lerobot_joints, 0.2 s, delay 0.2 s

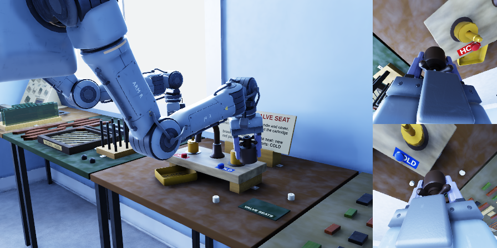R joints 23 -2 0 83 -10 -98 -35, 582 -217 143, 13 1 -99, 70 -71 9, 54. L joints 38 -4 -4 58 -3 -95 -36, 639 177 141, 3 0 -100, -71 -71 -2, 54. Torso joints 603. Base. Camera -304 -852 496, 68 70 -23, 71 -70 -4
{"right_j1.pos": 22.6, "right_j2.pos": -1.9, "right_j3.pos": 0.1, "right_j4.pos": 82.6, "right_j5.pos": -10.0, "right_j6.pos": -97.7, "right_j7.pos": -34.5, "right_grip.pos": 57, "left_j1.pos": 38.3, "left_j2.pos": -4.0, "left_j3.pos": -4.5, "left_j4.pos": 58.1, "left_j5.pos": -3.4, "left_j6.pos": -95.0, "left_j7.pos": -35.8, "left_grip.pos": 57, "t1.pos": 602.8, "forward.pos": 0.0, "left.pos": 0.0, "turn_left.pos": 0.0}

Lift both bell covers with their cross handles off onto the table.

{"right_j1.pos": 19.3, "right_j2.pos": 0.6, "right_j3.pos": 4.9, "right_j4.pos": 76.4, "right_j5.pos": -11.7, "right_j6.pos": -94.8, "right_j7.pos": -38.1, "right_grip.pos": 46, "left_j1.pos": 34.0, "left_j2.pos": -1.0, "left_j3.pos": -1.6, "left_j4.pos": 53.5, "left_j5.pos": -5.2, "left_j6.pos": -87.4, "left_j7.pos": -38.0, "left_grip.pos": 46, "t1.pos": 603.0, "forward.pos": 0.0, "left.pos": -0.1, "turn_left.pos": 0.0}
